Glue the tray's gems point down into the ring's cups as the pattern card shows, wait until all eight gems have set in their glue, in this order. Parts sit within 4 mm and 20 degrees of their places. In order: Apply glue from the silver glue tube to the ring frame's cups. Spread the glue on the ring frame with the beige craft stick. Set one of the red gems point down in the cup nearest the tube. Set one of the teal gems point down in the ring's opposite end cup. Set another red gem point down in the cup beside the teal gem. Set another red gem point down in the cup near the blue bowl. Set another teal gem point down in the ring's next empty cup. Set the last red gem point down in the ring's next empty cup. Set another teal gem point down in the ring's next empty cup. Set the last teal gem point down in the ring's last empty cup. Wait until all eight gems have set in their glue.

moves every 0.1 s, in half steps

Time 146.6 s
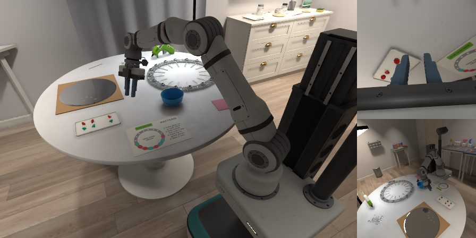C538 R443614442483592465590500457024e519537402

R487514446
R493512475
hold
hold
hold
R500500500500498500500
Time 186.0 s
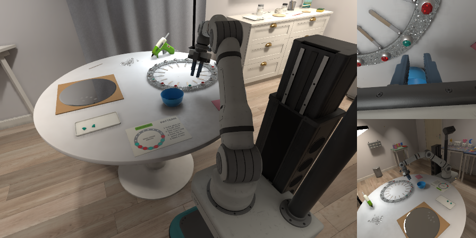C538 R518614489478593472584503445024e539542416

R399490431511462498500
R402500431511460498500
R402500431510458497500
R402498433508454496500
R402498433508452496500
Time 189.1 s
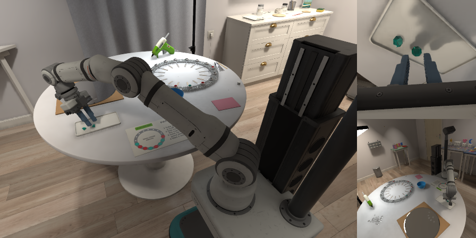C538 R406628411538591486534500594024e466559380

R502512501
R500516503
R500516503
R500514500
R500510500
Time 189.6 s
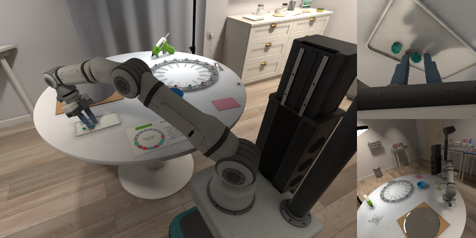C538 R406632412538591486534500594024e466560380

hold
hold
hold
R500500500500500500491
hold
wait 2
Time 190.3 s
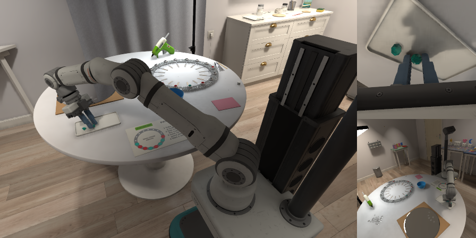C538 R406633412538591486534500594017e466560380

R500500500500500500496
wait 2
R504484501500502500500
R511464505502502501500
R521438515504508501500
R534426525508512499500
R556426541514518498500
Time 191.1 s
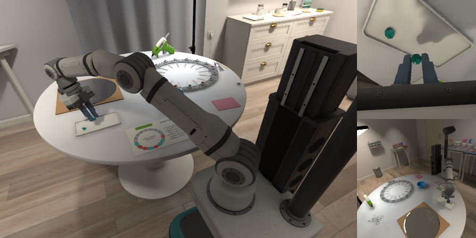C538 R409622414538592487539498592017e470554380

R579436555517524497500
R595460570518528499500
R600482573520530497500
R602496574522534497500
R600498573524536498500
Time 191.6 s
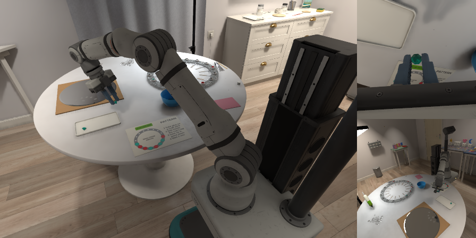C538 R430613429537593492557484581017e486539383

R600500573524536501500
R598500572526536502500
R597500571526538502500
R595498570526540502500
R595498570526542502500
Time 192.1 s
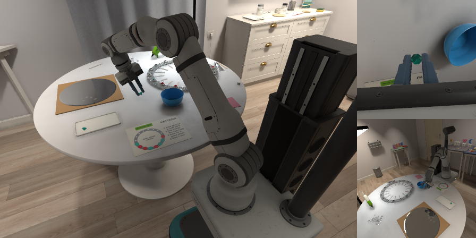C538 R457613449535594501582469549017e500531386

R595498570528542503500
R596500568526542505500
R596500568526540505500
R595500570527540507500
R595498570527540507500
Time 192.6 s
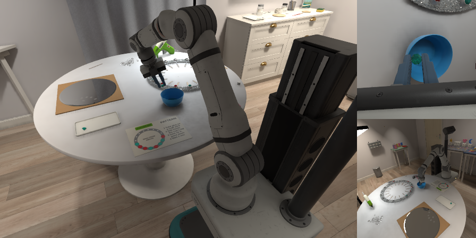C538 R481613466533594510594467509017e512527388

R597498571526542509500
R597498571524542508500
R597500571524540508500
R597500571524538508500
R598500572523536509500
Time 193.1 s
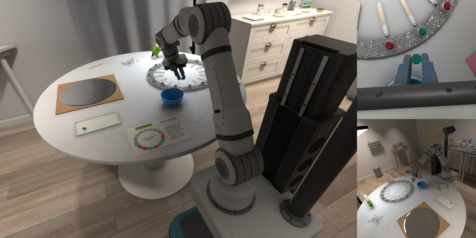C538 R503613483531593518593475472017e522526393

R600498573522534511500
R602498574522532511500
R602500574520532510500
R603504573518530509500
R600510573516526509500
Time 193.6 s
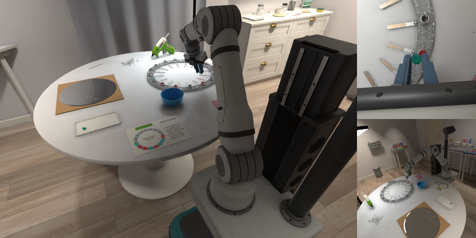C538 R529613501529592526582491443017e532530401

R587526564512520507500
R569540551509516504500
R540542530506508502500
R519536514504504501500
R505522504
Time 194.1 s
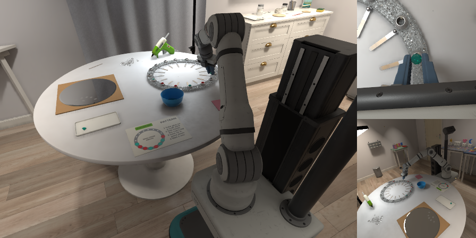C538 R546621514528591529573500431017e537536409

hold
hold
hold
hold
R500508500
R503516500
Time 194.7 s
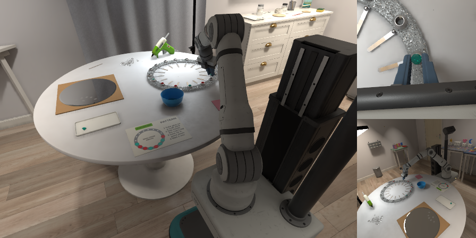C538 R547624514528591530573500431017e538536410

R503522500
R502520501
R500518500
R500514500
hold
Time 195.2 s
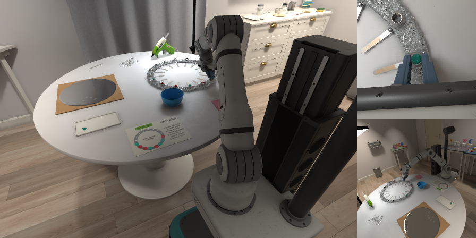C538 R547628514528591530573500431017e538537411

R500504500500500500510
R500504500500500500507
hold
hold
hold
hold
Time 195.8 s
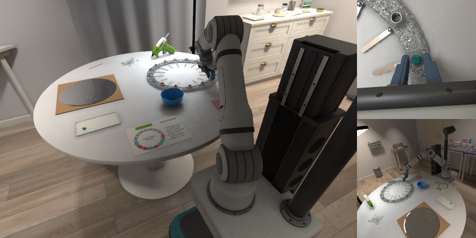C538 R547629514529591530573500431024e538538411

R497484498
R490466493499498502500
R476442482497496500500
R460432470493496500500
R431438452490494500500
